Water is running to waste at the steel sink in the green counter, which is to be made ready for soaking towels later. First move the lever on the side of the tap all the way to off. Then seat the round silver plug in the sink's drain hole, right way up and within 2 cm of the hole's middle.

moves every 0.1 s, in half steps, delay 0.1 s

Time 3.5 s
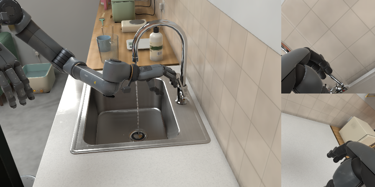C531 R417584401499600500576500435096t517487622i529606624m506607625r482607621e332550358 L523629472555582517419557486042t516483624i526424624m506425624r485423621e414619523

L535496503
L537496504m500496501
L533498504
L529498504
L519500502
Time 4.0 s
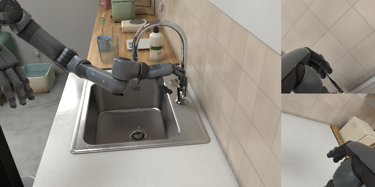C531 R417584401500600500576500435096t517487622i529606624m506607625r482607621e332550358 L531628473555582518419557487040t516483624i526424624m506428624r485423621e418616520

L514504502m500492502
Lm500489502
Lm500487502
Lm500485502
L494508501498502501500m500484502
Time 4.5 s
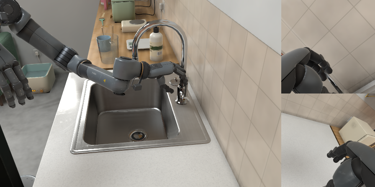C531 R416584401500600500576500435096t517487622i529606624m506607625r482607621e332550358 L531627473556581518420558486039t516483624i526424624m506431623r485423621e419616520

L470512501497504499500m500483502
L444518509498506496500m500487501
L420526518498506496500m500501500e441524559
L419534534498508501500m500508499e439518567
L437544550497510508500m500509499e442508569
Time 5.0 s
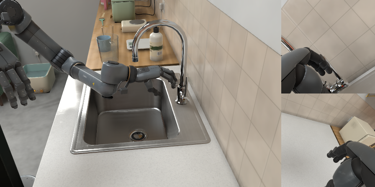C531 R417585401499600500576501435096t517487622i529606624m506607625r482607621e332550358 L518632475558580514420560489046t516483624i526424624m506417625r485423621e410620528

L468550568498512514500
L497550583499512521500
L520542590499512527500
L534532590500512529500e513458556
L543520592498512528500e529446553
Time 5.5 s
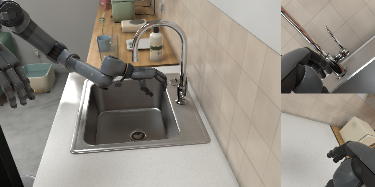C531 R417585401499600500576501435096t517487622i529606624m506607625r482607621e332550358 L514645496544590507410544498043t516483624i526424624m506424624r485423621e400618546

L550510592498510528500e539440546
L553500590498508528500e547434535
L556492586498508528500
L556484582495508527500
L555478576494506525500
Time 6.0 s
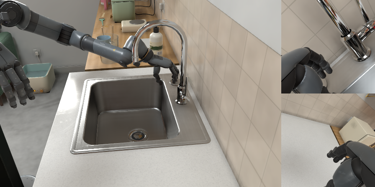C531 R417584401499600500576500435096t517487622i529606624m506607625r482607621e332550358 L528647521519598502402519505043t516483624i526424624m506424624r485423621e410601557

L544478561496504520500
L531482543498504514500
L516490525500502509500
hold
L500500500500500500500
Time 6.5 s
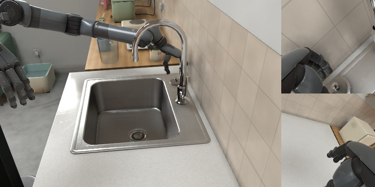C531 R417585401499600500576501435096t517487622i529606624m506607625r482607621e332550358 L537643534505600499400505508043t516483624i526424624m506424624r485423621e422589554

hold
Lr500501500
L504514503500502496500t500495500i500504500m500505500r500505500
L512534507499506487500
L512542507499506487500t500495500i500504500m500505500r500505500
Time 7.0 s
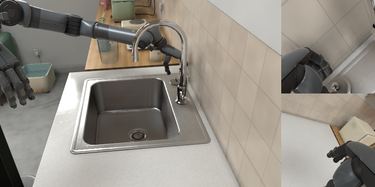C531 R417585401499600500576501435096t517487622i529606624m506607625r482607621e332550358 L538646535509600499401509510036t516480624i526427624m506427624r485427621e422591553

L509536505t500496500i500504500m500505500r500505500
L504526500t500496500i500504500m500505500r500505500
L501514497t500496500i500504500m500505500r500505500
L499506498t500495500i500504500m500505500r500505500
L500502500t500495500i500504500m500505500r500505500
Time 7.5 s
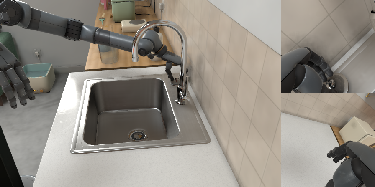C531 R417585401499600500576501435096t517487622i529606624m506607625r482607621e332550358 L539652535512599498401512512023t516474624i525433624m506435625r486435621e422594551

Lt500495500i500504500m500505500r500505500
Lt500495500i500504500m500505500r500505500
Lt500495500i500504500m500505500r500505500
Lt500500499i500505500m500500499r500506500
Lt501494498i500502499m500502499r500503500
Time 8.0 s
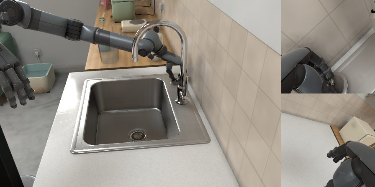C531 R417585401499600500576501435096t517487622i529606624m506607625r482607621e332550358 L539652535512599498401512512014t516469624i525438625m506440625r486442621e422594551

Lt502487496i500505498m500504498
Lt502484496i500505498
Li499507498m500505498
L500496500t501487496
L500492500
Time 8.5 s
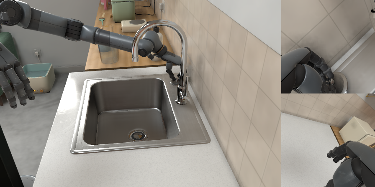C531 R417585401499600500576501435096t517487622i529606624m506607625r482607621e332550358 L539652535512599498401512512012t517467623i525438625m506440625r487444621e422594551

L498486501
L496482500
L493476499
L488472499
L491478500
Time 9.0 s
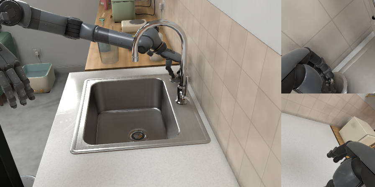C531 R417585401499600500576501435096t517487622i529606624m506607625r482607621e332550358 L538648535512599498401512511012t517467623i525438625m506440625r487444621e421592553

hold
hold
hold
hold
L478490495500506500500
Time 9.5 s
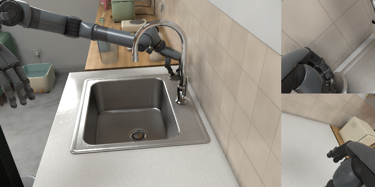C531 R417585401499600500576501435096t517487622i529606624m506607625r482607621e332550358 L538646535512599498401512512012t517467623i525438625m506440625r487444621e420591555

L455482488502512499500e466484545
L433488476502516499500t501487496i499508497
L421498460501522502500t501485495i499509497m500506498
L421516444501526502500t502483494i499510496m500507497
L426532437501526502500t502482494i499510497
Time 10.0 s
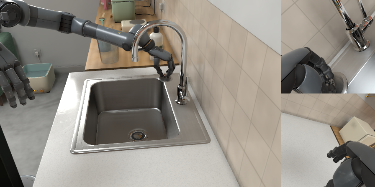C531 R417584401499600500576500435096t517487622i529606624m506607625r482607621e332550358 L520645526511599498405512529012t516467623i525438624m506440625r487444621e409589566

L434546434501524502500
L440554433501524502500
L442558434499522503500t502488497i499507498m500506498
L448562436499520503500
L452568436501520502500
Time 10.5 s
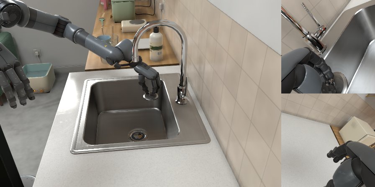C531 R417585401499600500576501435096t517487622i529606624m506607625r482607621e332550358 L505658509509599496412510547012t516467623i525438624m506440625r487444621e403594567

L456572439501520502500t501487496m500505498
L462576443498518501500
L466582447498516501500
L472584456501514502500t502486496
L478584466501512502500t502484495i499509497m500506497
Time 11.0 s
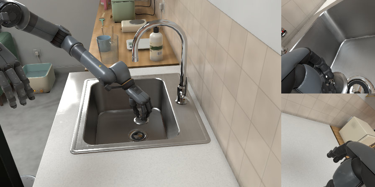C531 R417585401499600500576500435096t517487622i529606624m506607625r482607621e332550358 L493682493507600495422508562012t516467624i525438624m506440625r487444621e403606558

L489572481500508500500t502483494i499510497m500507497
L497554495t502482494
L498538501
L498524501i499510496
L498512501t502488497i499507498m500506498
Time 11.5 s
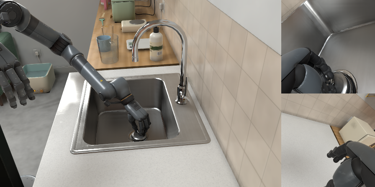C531 R417585401499600500576500435096t517487622i529606624m506607625r482607621e332550358 L491696490507600494424509565011t516467623i525438624m506440625r487444621e404611552

Lt502487496
Lt502485495i499508497
Lt502483494i499510497m500507497
Lt502486496i499508498m500505498
L500500500t501495499i500502500m500502500
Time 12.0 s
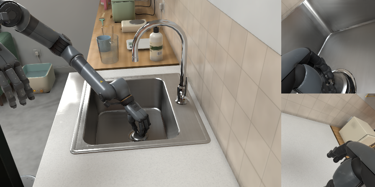C531 R417585401499600500576500435096t517487622i529606624m506607625r482607621e332550358 L491696490507600494424509565011t516467623i525438624m506440625r487444621e404611552

L500498500t500501500i500499500m500499500
L500498500t500501500i500499500m500499500r500498500
L500496500t500502500i500498500m500498500r500497500
L500494500t500502500i500497500m500497500r500497500
L498488501t500506500i501494500m500493500r499493500
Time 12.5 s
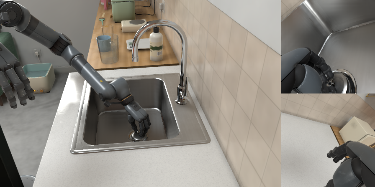C531 R417585401499600500576501435096t517487622i529606624m506607625r482607621e332550358 L491695490506600494424508565018t516470624i525435625m506437625r486442621e404611552

L498470501t500510500i501490500m500489500r499490500
L496448502t501514500i501486500m500486500r499486500
L490424502t501514500i501486500m500486500r498483500
L482408504i501492500r499486500
L474400506
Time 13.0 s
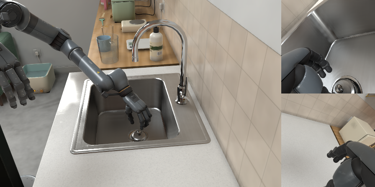C531 R417585401499600500576501435096t517487622i529606624m506607625r482607621e332550358 L489679491507600495424509565053t517487624i527418625m506418625r485421621e401605561

L466402507
L461408507
L459418506
L465438505
L476458505
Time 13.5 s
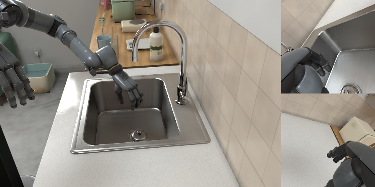C531 R417585401499600500576501435096t517487622i529606624m506607625r482607621e332550358 L480657492507600494424509565055t517489624i527417625m506417625r484418621e396595570

L487480501
hold
L500500500
hold
L500500500
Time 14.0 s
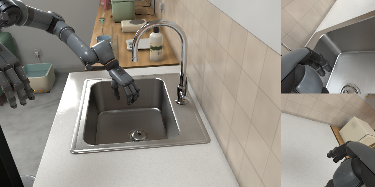C531 R417585401499600500576501435096t517487622i529606624m506607625r482607621e332550358 L478653493506600494424508565055t517489624i527417625m506417625r484418621e394591573

hold
hold
hold
hold
hold
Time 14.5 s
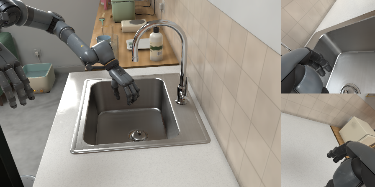C531 R417585401499600500576501435096t517487622i529606624m506607625r482607621e332550358 L478653493506600494424508565055t517489624i527417625m506417625r484418621e394592573

hold
hold
hold
hold
hold
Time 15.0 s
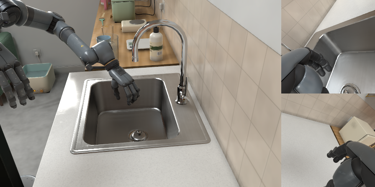C531 R417585401499600500576501435096t517487622i529606624m506607625r482607621e332550358 L478653493506600494424508565055t517489624i527417625m506417625r484418621e394592573

hold
hold
hold
hold
hold
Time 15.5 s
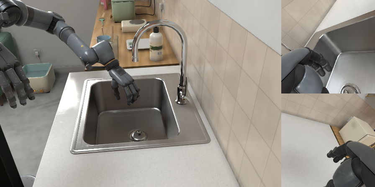C531 R417585401499600500576501435096t517487622i529606624m506607625r482607621e332550358 L478653493506600494424508565055t517489624i527417625m506417625r484418621e394592573

done
